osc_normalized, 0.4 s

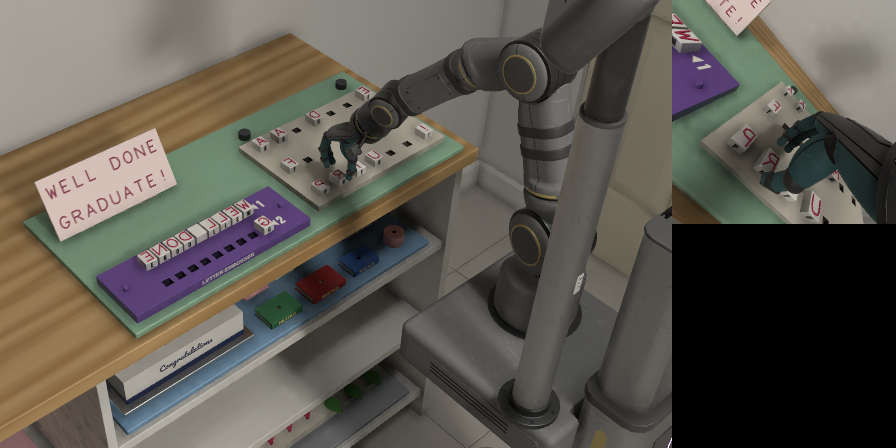R 500 29 56, 0 0 -100, 100 3 0, 39, tips 13 13 105, 18 65 105, 3 65 105. Base. Camera -519 987 1146, 55 -51 -66, -66 -75 3

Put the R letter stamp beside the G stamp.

[0.001, 0.002, -0.073, 0.000, 0.000, 0.000, 0.38, 0.000, 0.016, 0.000, 0.002, -0.032, 0.000, 0.000, -0.024, 0.000, 0.000, 0.000, 0.000]
